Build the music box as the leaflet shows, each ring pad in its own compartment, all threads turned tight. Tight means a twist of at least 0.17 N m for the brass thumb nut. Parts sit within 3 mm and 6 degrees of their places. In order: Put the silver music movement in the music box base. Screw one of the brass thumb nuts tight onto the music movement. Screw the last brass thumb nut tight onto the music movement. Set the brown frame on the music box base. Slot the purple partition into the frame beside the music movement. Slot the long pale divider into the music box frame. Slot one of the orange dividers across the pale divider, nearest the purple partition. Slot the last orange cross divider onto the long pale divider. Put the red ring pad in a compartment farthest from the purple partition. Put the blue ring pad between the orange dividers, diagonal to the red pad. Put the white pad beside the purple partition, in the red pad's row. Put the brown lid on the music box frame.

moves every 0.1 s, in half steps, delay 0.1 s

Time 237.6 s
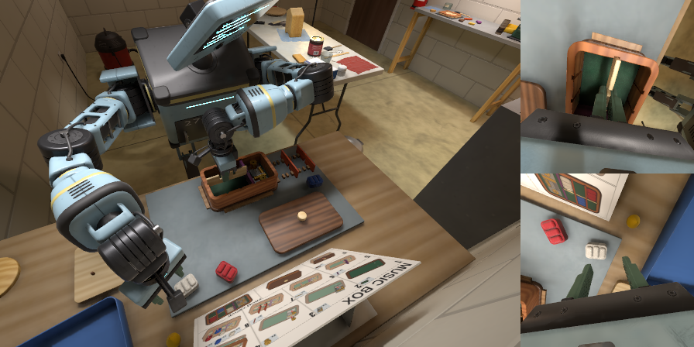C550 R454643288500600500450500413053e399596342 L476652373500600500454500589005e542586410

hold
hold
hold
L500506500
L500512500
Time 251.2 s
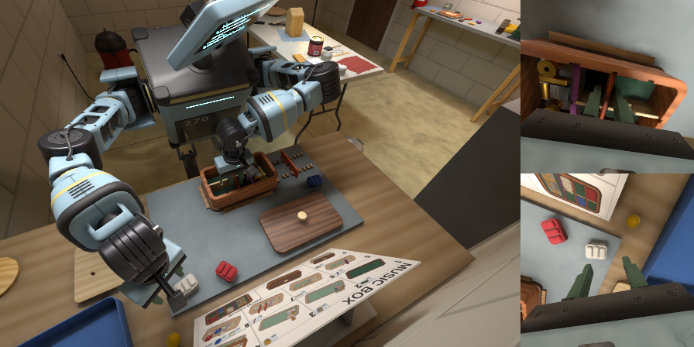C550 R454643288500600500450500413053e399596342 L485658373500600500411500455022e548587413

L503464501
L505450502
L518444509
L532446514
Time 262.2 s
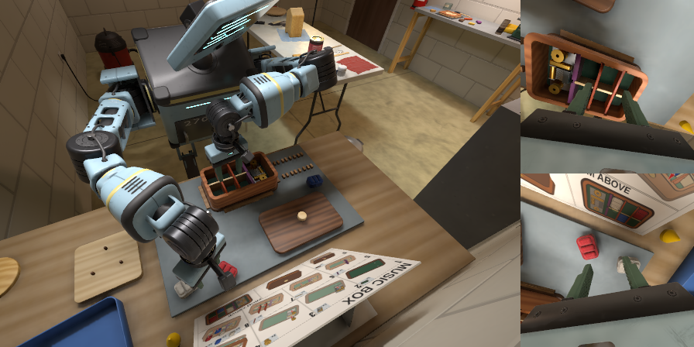C550 R475650298500600501450500413053e411598343 L482642370500600500419500442054e542579413

R541526521 L596496519500450500500e565488553
R525520512 L602500519500446500500
R512516504 L602500519500446500500
L604500519501446497500
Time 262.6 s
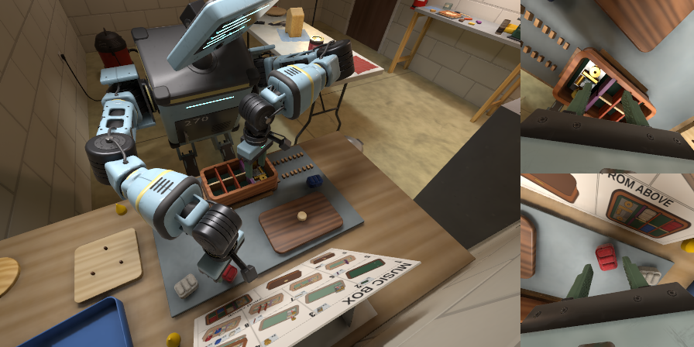C550 R483655302500600500450500413053e419601345 L503640374499600499446499416054e557577425

R500502500 L604500519501446497500e552498562
L602500519500446500500e548500566
L602500519500446500500e543504563
L602500519501446497500e544520559
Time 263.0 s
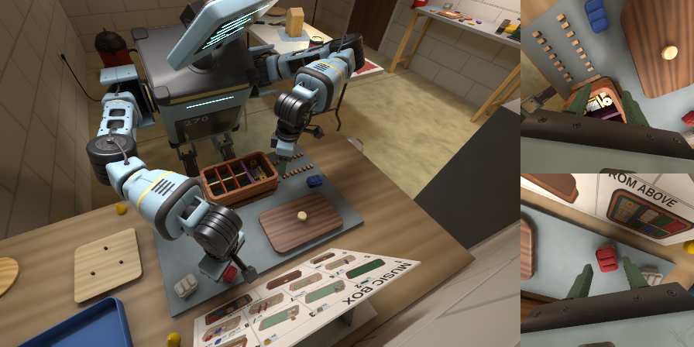C550 R483656303500600501450500413053e419602345 L528640379499600500489500401054e571577442

L601500517499446498500e545534554
L591508517500452500500e536528549
L580518516500458500500
L560534513499468498500
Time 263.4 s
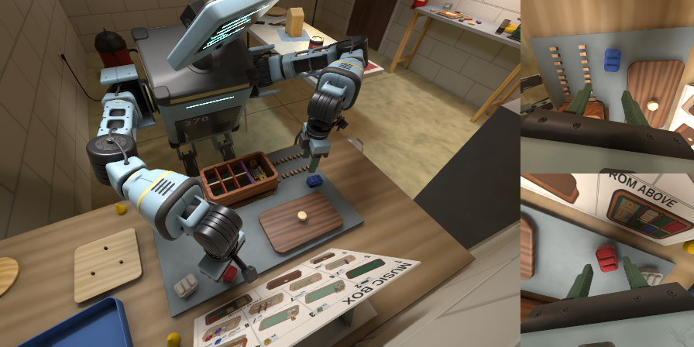C550 R483656302500600501450500413053e419602345 L548642383499600500525500403054e579583453

L541546507501480497500
L520550503502490499500
L507548502500496500500
L502536499
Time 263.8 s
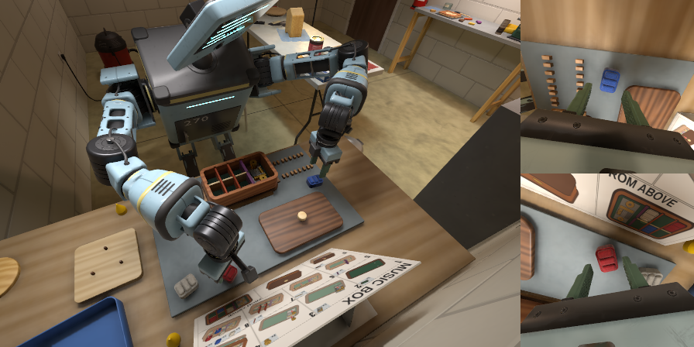C550 R483656302500600501450500413053e419602345 L554652384500600500535500406054e581588455

L500524500
hold
hold
L500500500
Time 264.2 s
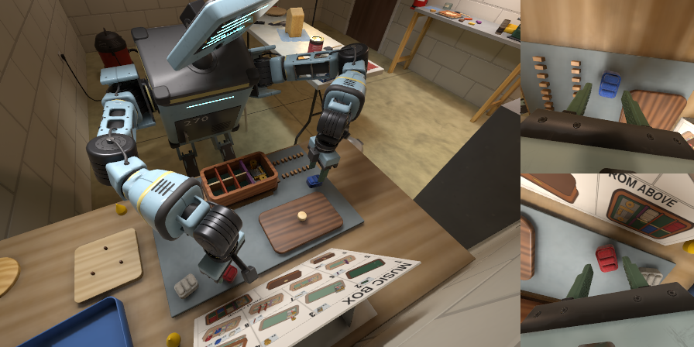C550 R483656302500600501450500413053e419602345 L554656384500600500535500406054e582590455

hold
R500502500
R499508503
R499514503498498501500
R498522501
R499526503499498498500
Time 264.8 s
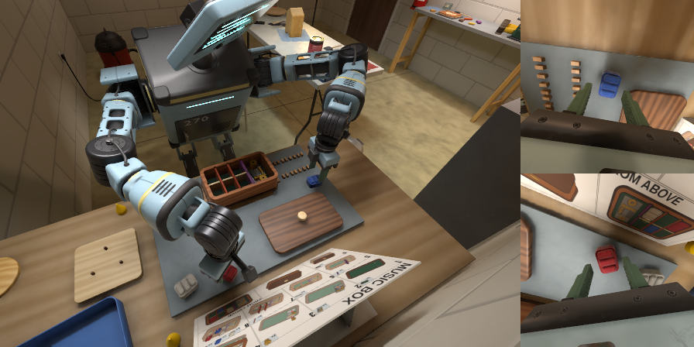C550 R483658303499600500451499413053e418602345 L554656384500600500535500406054e582590455

R499524503
R498516501
R500508500
R500502500
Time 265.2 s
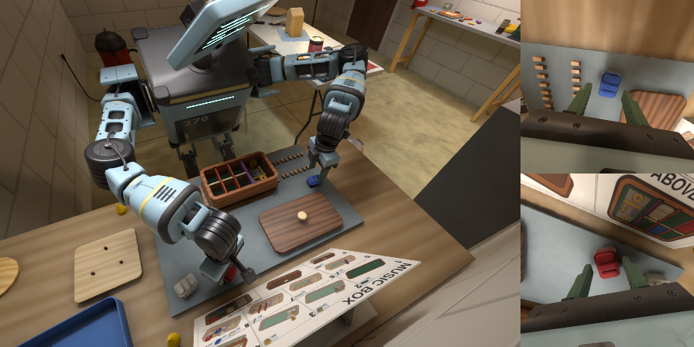C550 R483662303500600500451500413053e417605344 L554656384500600500535500406054e582590455

hold
hold
R500500500500500500479
hold
hold
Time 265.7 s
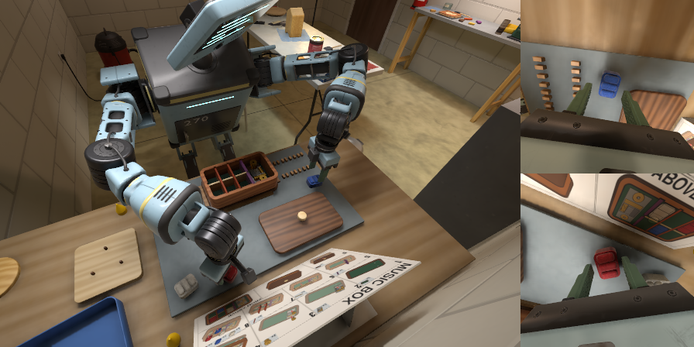C550 R483662303500600500451500413044e417605344 L554656384500600500535500406054e582590455

hold
R500498500
R500490500500500500495
R500478500
R501460502
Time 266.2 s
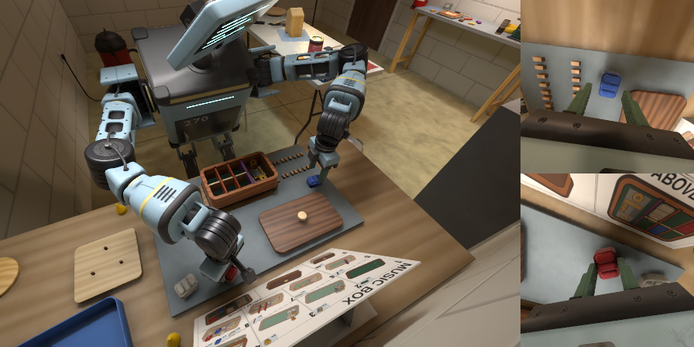C550 R483661303500600500451500413037e417604344 L554656384500600500535500406054e582590455

R500446506
R497440520501506502500
R492442539501512502500
R488456562500518500500e453460498
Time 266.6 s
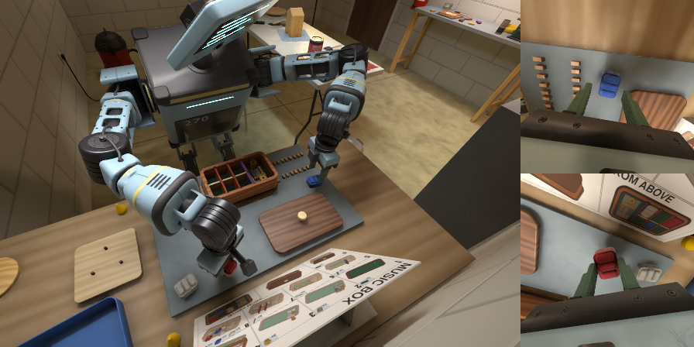C550 R483650306500600500449500414037e414597344 L554656384500600500535500406054e582590455

R484472580500524500500e442466497
R481486596502528499500e446470498
R480494605503530501500 Le498494501
R479498609503532501500
